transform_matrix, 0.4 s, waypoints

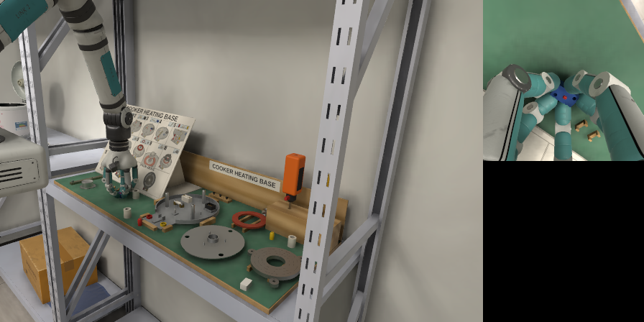R 492 205 30, -1 0 -100, 11 99 0, 22, tips 0 -20 146, 14 -4 147, 13 18 146, -10 12 146, -15 -4 146. Base. Camera -56 -703 451, 77 58 -28, 62 -78 6
matrix: -0.994 0.110 -0.006 0.492 0.110 0.994 -0.001 0.205 0.006 -0.001 -1.000 0.030; gripper: 0.022; thumb: 0.000 -0.020 0.146; index: 0.014 -0.004 0.147; middle: 0.013 0.018 0.146; ring: -0.010 0.012 0.146; little: -0.015 -0.004 0.146
base: 0.000 0.000 0.000

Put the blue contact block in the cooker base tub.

matrix: -0.993 0.119 -0.003 0.494 0.119 0.993 0.002 0.205 0.003 0.001 -1.000 0.047; gripper: 0.008; thumb: 0.000 -0.014 0.144; index: 0.005 -0.001 0.142; middle: 0.008 0.010 0.142; ring: -0.005 0.008 0.143; little: -0.006 -0.003 0.142
